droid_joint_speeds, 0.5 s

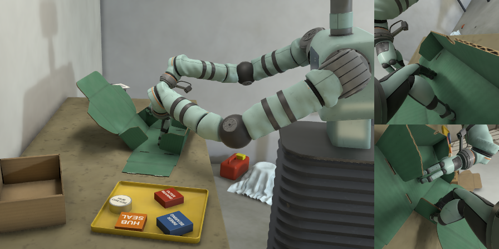R joints 58 35 -35 77 87 -66 -48, 645 -111 63, 54 -2 -84, 4 100 0, 0, tips 10 32 104, 18 42 105, 4 43 104. L joints 60 16 -32 66 90 -84 -29, 575 -7 12, 13 -2 -99, -5 100 -3, 81, tips 11 12 102, 17 -87 105, 2 -87 104. Torso joints 221. Base. Camera 307 1300 537, 13 -93 -34, -99 -15 4

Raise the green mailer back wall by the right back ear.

[-0.23, 0.08, -0.01, 0.35, -0.25, 0.14, 0.11, 1.00, 0.005, 0.002, -0.001, 0.000, 0.000, 0.000, 0.000, 0.000, 0.000, 0.01, -0.01, 0.00, -0.03, 0.00, 0.00, -0.02, 0.11, 0.000, 0.000, 0.000, 0.000, 0.000, 0.000, 0.000, 0.000, 0.000, 0.000, 0.000, 0.000, 0.000]
